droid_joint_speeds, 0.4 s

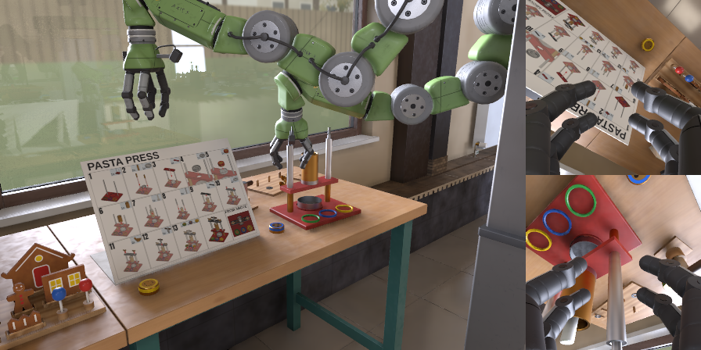R joints -42 12 48 48 112 131 120, 517 88 192, 25 -22 -94, 65 76 0, 51, tips 18 -33 147, 18 33 147, -18 32 146, -18 -33 147. L joints 35 37 69 10 65 -154 -24, 530 513 382, 0 1 -100, -58 82 1, 34, tips 19 25 146, 18 -25 146, -18 -25 146, -18 25 147. Torso joints 825. Base. Camera -379 901 509, 75 -59 -28, -62 -78 -2

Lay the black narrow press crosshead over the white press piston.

[-0.07, -0.20, 0.50, 0.00, -0.14, 0.32, -0.72, 0.60, 0.000, 0.000, 0.000, 0.000, 0.000, 0.000, 0.000, 0.000, 0.000, 0.000, 0.000, 0.000, -0.01, 0.00, 0.00, 0.00, 0.00, 0.00, 0.00, 0.73, 0.000, 0.000, 0.000, 0.000, 0.000, 0.000, 0.000, 0.000, 0.000, 0.000, 0.000, 0.000, 0.000, 0.000, 0.000, 0.000]
